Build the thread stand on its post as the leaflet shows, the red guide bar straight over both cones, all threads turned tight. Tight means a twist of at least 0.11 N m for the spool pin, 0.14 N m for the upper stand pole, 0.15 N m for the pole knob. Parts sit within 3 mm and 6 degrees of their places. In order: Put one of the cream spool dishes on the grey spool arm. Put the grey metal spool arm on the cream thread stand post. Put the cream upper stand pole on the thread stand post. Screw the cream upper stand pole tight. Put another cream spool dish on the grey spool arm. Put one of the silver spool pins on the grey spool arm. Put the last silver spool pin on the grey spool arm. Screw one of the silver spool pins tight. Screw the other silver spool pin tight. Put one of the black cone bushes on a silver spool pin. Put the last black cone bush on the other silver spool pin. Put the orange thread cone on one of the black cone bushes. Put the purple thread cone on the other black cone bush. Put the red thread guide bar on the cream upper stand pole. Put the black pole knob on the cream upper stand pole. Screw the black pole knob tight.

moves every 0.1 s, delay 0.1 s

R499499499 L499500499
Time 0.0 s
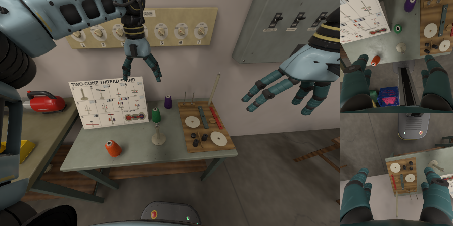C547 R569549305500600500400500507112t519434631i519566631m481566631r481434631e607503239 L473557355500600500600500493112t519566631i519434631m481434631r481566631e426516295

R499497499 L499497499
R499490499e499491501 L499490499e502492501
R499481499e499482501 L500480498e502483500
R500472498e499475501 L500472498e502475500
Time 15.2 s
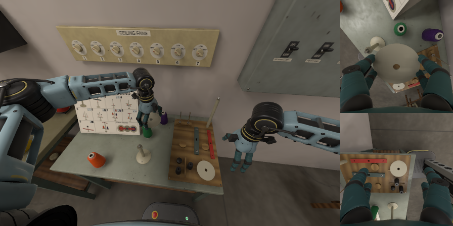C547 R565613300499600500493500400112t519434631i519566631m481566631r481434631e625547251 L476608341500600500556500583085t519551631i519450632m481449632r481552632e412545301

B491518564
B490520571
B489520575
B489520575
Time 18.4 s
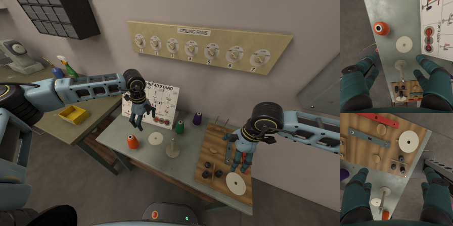C547 R565613300500600500493500400112t519434631i519566631m481566631r481434631e624547254 L468609338501600500551499586080t519548631i519452631m481452631r481548631e404545295

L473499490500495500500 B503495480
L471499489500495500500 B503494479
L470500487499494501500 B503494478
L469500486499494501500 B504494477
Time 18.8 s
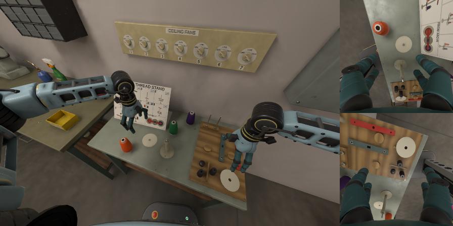C547 R565613300500600500493500400112t519434631i519566631m481566631r481434631e624547254 L458608335501600501546499589080t519548631i519452631m481452631r481548631e396546289

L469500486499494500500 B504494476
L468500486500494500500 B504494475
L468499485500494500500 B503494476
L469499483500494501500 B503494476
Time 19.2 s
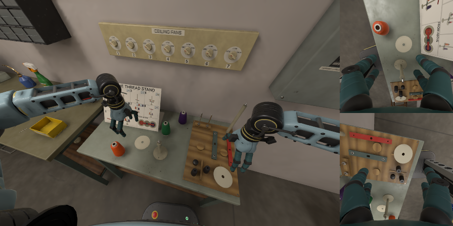C547 R565613300500600500493500400112t519434631i519566631m481566631r481434631e624547254 L448609330501600501539499592080t519548631i519452631m481452631r481548631e389547281

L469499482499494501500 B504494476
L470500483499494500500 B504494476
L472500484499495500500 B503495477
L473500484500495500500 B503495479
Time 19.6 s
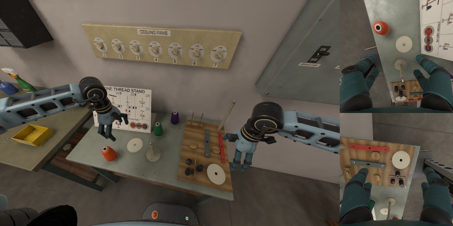C547 R565613301500600500493500400112t519434631i519566631m481566631r481434631e624547254 L437609325501600500533499594080t519548631i519452631m481452631r481548631e382548272

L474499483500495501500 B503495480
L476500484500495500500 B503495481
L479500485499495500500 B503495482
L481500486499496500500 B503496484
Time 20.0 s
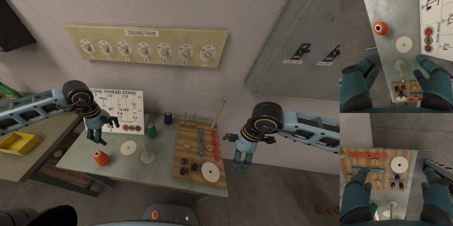C547 R565613301500600500493500400112t519434631i519566631m481566631r481434631e624547254 L429608320501600501527499596080t519548631i519452631m481452631r481548631e378550262

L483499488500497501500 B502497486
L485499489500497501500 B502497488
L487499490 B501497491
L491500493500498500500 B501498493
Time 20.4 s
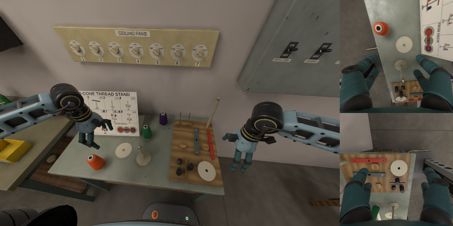C547 R565613301500600500493500400112t519434631i519566631m481566631r481434631e625547254 L423608316500600501523499597080t519548631i519452631m481452631r481548631e376551255

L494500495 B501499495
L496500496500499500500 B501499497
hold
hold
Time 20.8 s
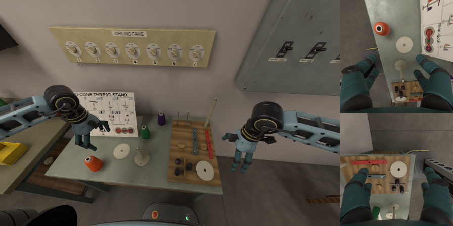C547 R565613301500600500493500400112t519434631i519566631m481566631r481434631e625547253 L421609314500600501522499598080t519548631i519452631m481452631r481548631e375552252

L500499499
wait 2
Lt500501500m500499500r500501500
Lt500505501i500495501m500495501r500505501
Lt500511501i500489501m500489501r500511501
Lt500512501i500484500m500484500r500512501
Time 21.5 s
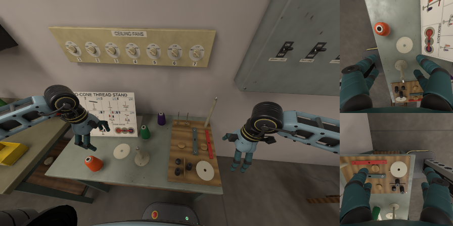C547 R565613301500600500493500400112t519434631i519566631m481566631r481434631e625547253 L421609314500600500522500598083t519549631i519451631m481451631r481549631e375552252

Lt500512499i500487499m500487499r500513499
Lt500508499i500491499m500491499r500510499
Lr500506499
hold
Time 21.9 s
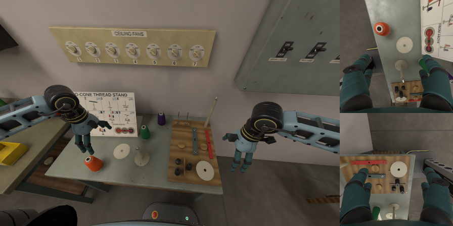C547 R565613301500600500493500400112t519434631i519566631m481566631r481434631e625547253 L421609314500600500522500598112t519564632i519436631m481436631r481563632e375552252

hold
L502509499500499499500t500490500i500511500m500511500r500489500
L503521500t500488500i500512500m500512500r500488500
L506538502499497497500t500489500i500511500m500511500r500489500
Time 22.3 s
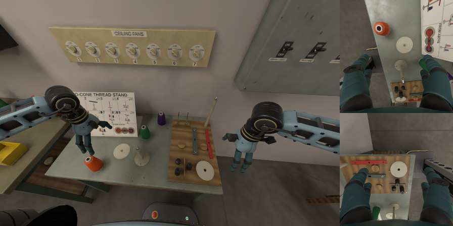C547 R565613301500600500493500400112t519434631i519566631m481566631r481434631e625547254 L421610314500600500521499598107t519561632i519438632m481438632r481561632e375552252

L508550504499496496500t500490499i500510499m500510499r500490499
L509558505499495495500t500489500i500511500m500511500r500489500
L509562504500495495500t500489495i500511497m500511497r500489496
L509563504500495495500t500488488i500511491m500511490r500488489
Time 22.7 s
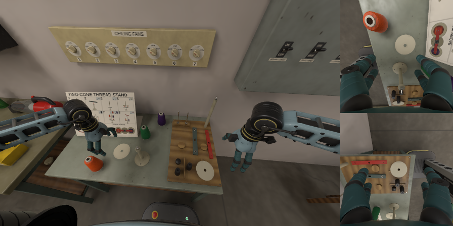C547 R565613301500600500493500400112t519434631i519566631m481566631r481434631e625547254 L423624316504600499518501598084t519549631i519450631m481450631r481550631e376553257

L509563504501495495500t500484482i500514485m500514485r500485484
L510563504500495495500t500490492i500511493m500511493r500490494
L509561504500495496500t500497500i500509497m500509498r500492498e513514527
L508551503501496496500t500497496i500505494m500505494r500495494
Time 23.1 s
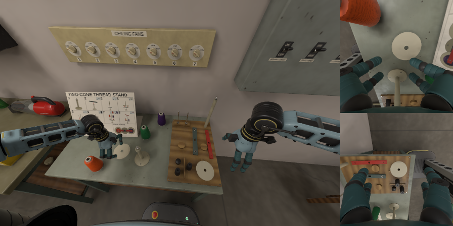C547 R565613301500600500493500400112t519434631i519566631m481566631r481434631e625547253 L427649318511599498511501599050t518531617i519466621m481466620r481534620e379558264

L505538502501497497500i500502494m500502494r500498494
L503522500i500501494r500499494
Lt500500499i500499499m500499499r500501499
L501502500501499500500t500495498i500507497m500507497r500492497
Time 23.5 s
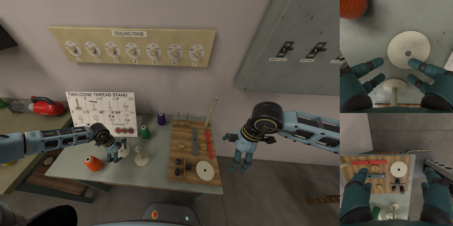C547 R565613301500600500493500400112t519434631i519566631m481566631r481434631e625547253 L429662319514599498508501600044t518529613i519469615m481469616r481530615e383562271

Lt501500500i500502497m500502497r500498498
Lt500501500
L500500499i500499499
L500504498
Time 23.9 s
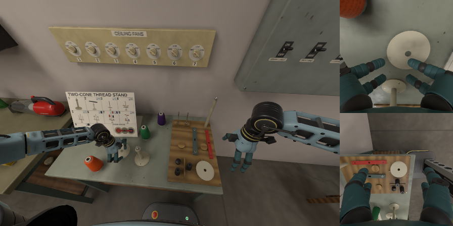C547 R565613301500600500493500400112t519434631i519566631m481566631r481434631e625547253 L429662319514599499507500600040t519528613i519472613m481472613r481528613e383562271

L500513498501500500500
L500518498
L500518499
L500513499501500500500
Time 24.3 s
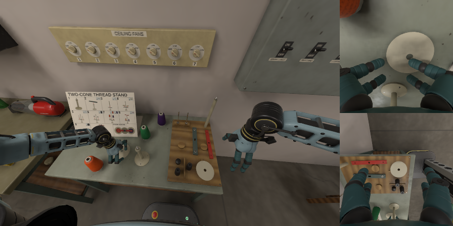C547 R565613301500600500493500400112t519434631i519566631m481566631r481434631e625547253 L429666319514599499507500600042t519529613i519471613m481472613r481528613e383563272

hold
hold
hold
hold
hold
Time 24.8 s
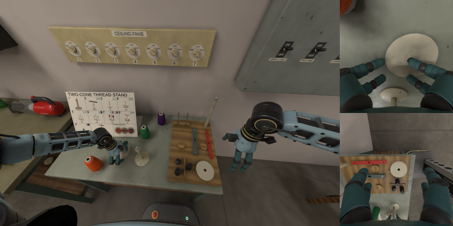C547 R565613301500600500493500400112t519434631i519566631m481566631r481434631e625547253 L429669319514599500507499600042t519529613i519471613m481472613r481528613e384565273

L501500499
L502500499
hold
L502499499
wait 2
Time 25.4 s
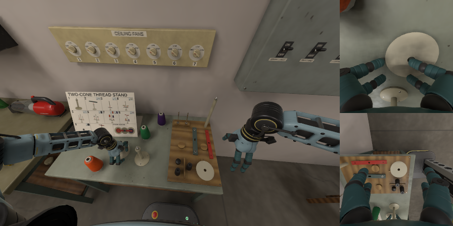C547 R565613301500600500493500400112t519434631i519566631m481566631r481434631e625547253 L429669319514599500507499600042t519529613i519471613m481472613r481528613e384565273

hold
L500500499
hold
L500501499
L500501499
L500501499
L500501499
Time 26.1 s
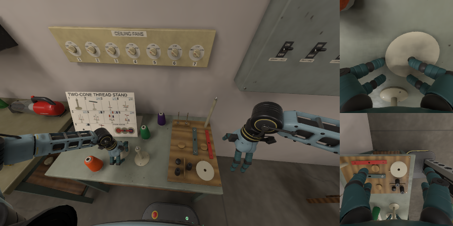C547 R565613301500600500493500400112t519434631i519566631m481566631r481434631e625547253 L430669319514599500507499600042t519529613i519471613m481472613r481528613e385565273

hold
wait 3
Lt500497497i500503497m500503497r500497497
hold
hold
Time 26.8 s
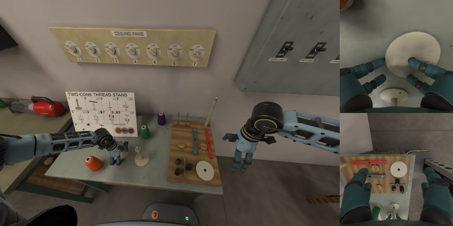C547 R565613301500600500493500400112t519434631i519566631m481566631r481434631e625547253 L430670318514599500507499600041t519528613i519472613m481472612r481528613e385565274

L501500499t500497498i500503498m500503498r500497498
Lt500496499i500503499m500504499r500497499
Lt500496499i500504499m500504499r500496499
Lt500495500i500504500m500505500r500496500
Lt500495500i500506500m500505500r500495500
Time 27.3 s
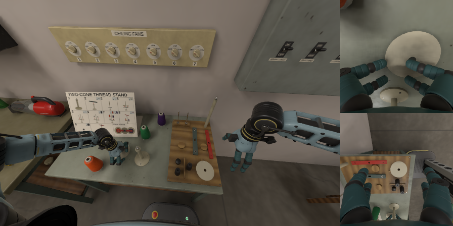C547 R565613301500600500493500400112t519434631i519566631m481566631r481434631e625547253 L430670318514599500507499600031t518523609i519476610m481477609r481523610e385565274

Lt500495500i500506500m500505500r500495500
Lt500495500i500506500m500505500r500495500
Lt500495500i500506500m500505500r500495500
Lt500495500i500506500m500505500r500495500
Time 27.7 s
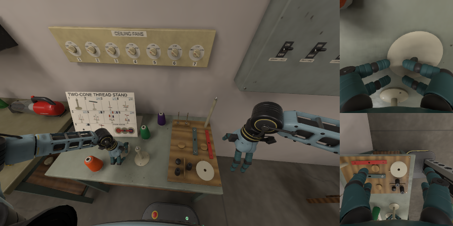C547 R565613301500600500493500400112t519434631i519566631m481566631r481434631e625547253 L430670318514599500507499600019t519517609i519482610m481482609r481518609e385565274

Lt500495500i500506500m500505500r500495500
Lt500495500i500506500m500505500r500495500
Lt500495500i500506500m500505500r500495500
Lt500495500i500506500m500505500r500495500
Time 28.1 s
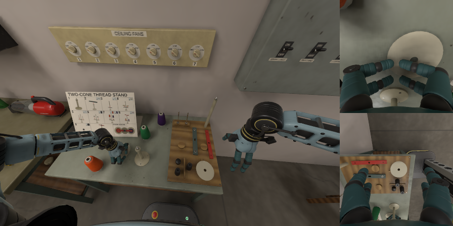C547 R565613301500600500493500400112t519434631i519566631m481566631r481434631e625547253 L430670318514599500507499600006t519511609i519489610m481488609r481513609e385565274

Lt500495500i500505500m500505500r500495500
L500500500t500496500m500505500r500495500
L500501500t500499499i500502498m500501499r500498499
Lt500497498i500504497m500502498r500497498
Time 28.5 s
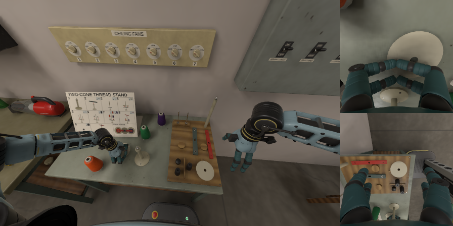C547 R565613301500600500493500400112t519434631i519566631m481566631r481434631e625547253 L430670318514599500507499600000t519506610i519493610m481493609r481507610e385565274

Li500505497m500503498
hold
Lt500496497i500506496m500505497r500496497
Lt500495497i500508495m500506496r500494496
L500501499t500495496m500506495r500493495
Lt500495496i500509494m500507495r500493495
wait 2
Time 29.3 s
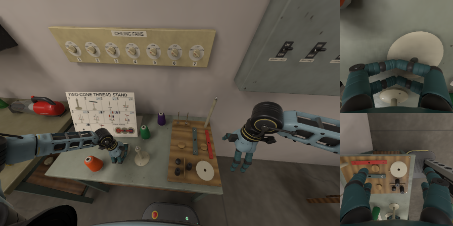C547 R565613301500600500493500400112t519434631i519566631m481566631r481434631e625547254 L430670319514599500507499600000t519505609i519495609m481495608r481506609e385566274

L500496499
L500492499
L500489499t500495496i500509494r500493495
L501488499
L500488499
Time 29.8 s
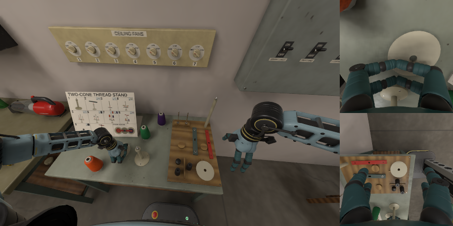C547 R565613301500600500493500400112t519434631i519566631m481566631r481434631e625547253 L430668318514599500507499600000t519505609i519495609m481495608r481506609e384565273

L500488499
L500488500
L500489500
L500492499t500498498i500504497m500502498r500498498
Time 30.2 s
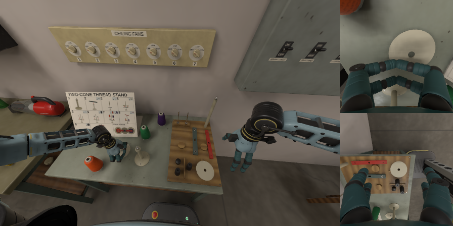C547 R565613301500600500493500400112t519434631i519566631m481566631r481434631e625547253 L430664319514599500507499600000t519505609i519495609m481495608r481506609e383563271

Lt500499499i500502498m500500499r500499499
Lt500499499r500500499
Lt500499499i500502498
hold
Lt500499499i500502498
Lt500501500i500500499m500499500r500501500
Lt500510502i500490502m500490503r500509502
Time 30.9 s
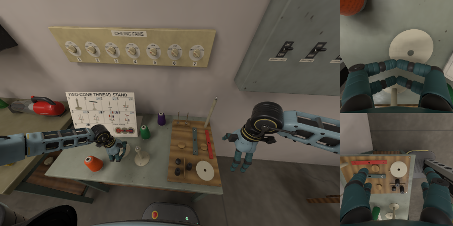C547 R565613301500600500493500400112t519434631i519566631m481566631r481434631e625547253 L430662318514599500507499600000t519507609i519494609m481494608r481507609e383563271

Lt500521503i500479503m500481504r500519504
Lt500522503i500477503m500479504r500521504
Lt500515502i500483502
hold
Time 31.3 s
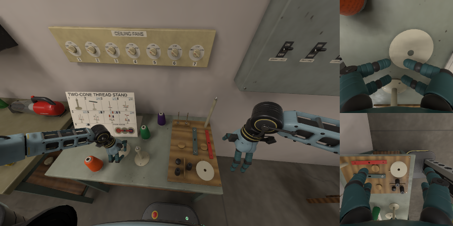C547 R565613301500600500493500400112t519434631i519566631m481566631r481434631e625547253 L430662318514599500507499600029t519524612i519479612m481480612r481521612e383563271

Lr500503500
Lt500501500i500499500
L500504501
L499512503499500500500t500499500
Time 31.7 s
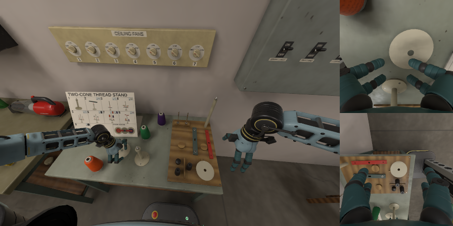C547 R565613301500600500493500400112t519434631i519566631m481566631r481434631e625547253 L430662318514599500507499600042t519529613i519471613m481472613r481529613e383563271

L499517503t500499500
L499517502t500499500
L499512500t500501500
L500506499t500501500
